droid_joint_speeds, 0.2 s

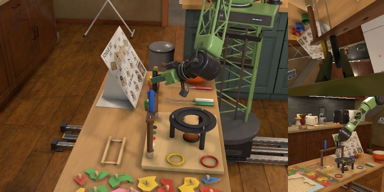R joints -4 66 72 -59 79 -41, 1007 -130 246, -18 -86 -48, 98 -21 0, 22. Torso joints 816. Base. Camera 2196 350 885, -80 -35 -49, -40 92 0

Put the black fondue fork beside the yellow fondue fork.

[0.00, 0.00, 0.00, 0.00, 0.00, 0.00, 0.69, 0.000, 0.000, 0.000, 0.00]
